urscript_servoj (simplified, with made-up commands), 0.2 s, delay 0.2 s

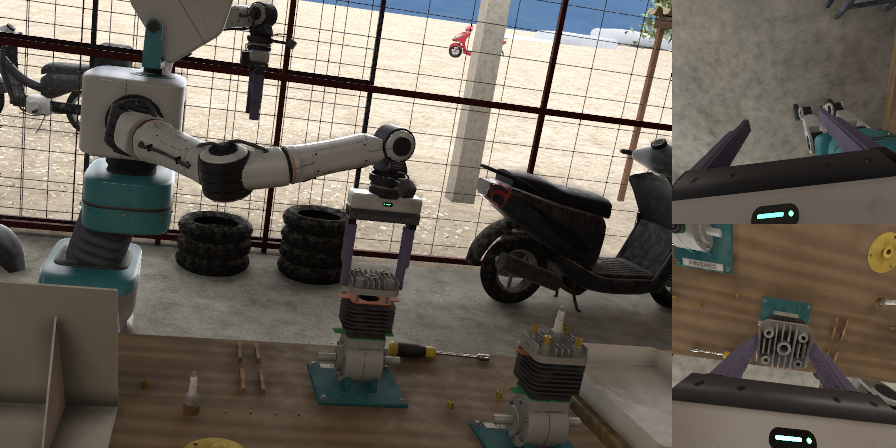R joints 81 59 -65 72 -100 105 -79, 513 -463 217, 0 0 -100, -100 1 0, 92. L joints -8 127 40 111 -44 99 -139, 324 299 416, 0 0 -100, 0 -100 0, 128. Torso joints 393. Base. Camera 152 -1718 638, 21 95 -24, 97 -18 14
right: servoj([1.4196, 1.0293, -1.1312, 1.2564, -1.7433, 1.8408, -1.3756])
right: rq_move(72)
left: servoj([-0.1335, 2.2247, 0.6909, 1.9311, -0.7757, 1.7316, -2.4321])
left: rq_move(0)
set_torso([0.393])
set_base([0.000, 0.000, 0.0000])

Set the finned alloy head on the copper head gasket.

right: servoj([1.4009, 1.0341, -1.1337, 1.2645, -1.7436, 1.8214, -1.3730])
right: rq_move(116)
left: servoj([-0.1328, 2.2236, 0.6906, 1.9319, -0.7761, 1.7319, -2.4320])
